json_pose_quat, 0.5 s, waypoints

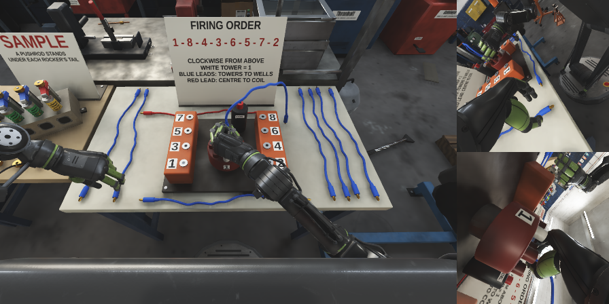R 455 5 995, 99 0 -13, 0 100 0, 8, tips 16 38 123, 24 61 126, 6 60 126, -10 43 56, -22 41 51. L 303 345 923, 0 -1 -100, -2 100 -1, 40, tips 15 -20 124, 24 -74 125, 6 -75 125, -10 -40 66, -22 -39 60. Base. Head 0 57. Camera 92 3 1429, 54 0 -84, 0 -100 0
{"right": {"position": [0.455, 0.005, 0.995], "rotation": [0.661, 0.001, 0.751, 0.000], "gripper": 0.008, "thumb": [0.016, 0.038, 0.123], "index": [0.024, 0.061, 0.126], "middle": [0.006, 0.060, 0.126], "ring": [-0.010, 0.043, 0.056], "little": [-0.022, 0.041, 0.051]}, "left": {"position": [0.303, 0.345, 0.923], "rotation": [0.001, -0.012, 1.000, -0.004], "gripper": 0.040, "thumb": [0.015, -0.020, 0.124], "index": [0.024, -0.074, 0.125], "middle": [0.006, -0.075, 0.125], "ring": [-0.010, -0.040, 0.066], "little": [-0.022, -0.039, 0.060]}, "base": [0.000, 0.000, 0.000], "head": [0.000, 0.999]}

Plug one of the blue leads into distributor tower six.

{"right": {"position": [0.453, 0.006, 0.996], "rotation": [0.662, -0.003, 0.750, -0.005], "gripper": 0.015, "thumb": [0.016, 0.033, 0.123], "index": [0.024, 0.065, 0.126], "middle": [0.005, 0.064, 0.126], "little": [-0.021, 0.041, 0.052]}, "left": {"rotation": [0.003, -0.017, 1.000, -0.002], "index": [0.023, -0.075, 0.125], "little": [-0.021, -0.039, 0.060]}, "base": [0.000, -0.001, 0.001], "head": [-0.006, 0.998]}
